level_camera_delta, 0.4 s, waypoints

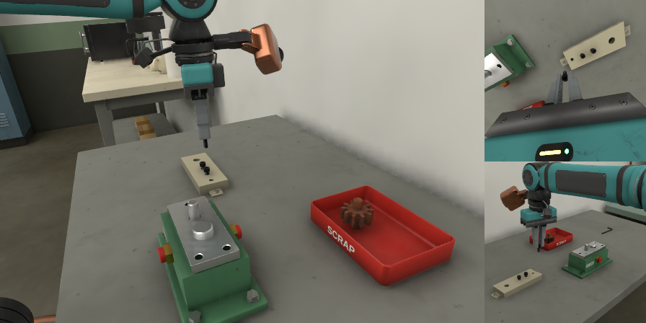R -83 191 563, 0 100 0, -16 0 99, 12. Camera 323, -3 42 91, 100 7 0

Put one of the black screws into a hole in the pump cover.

R495490446499390501488
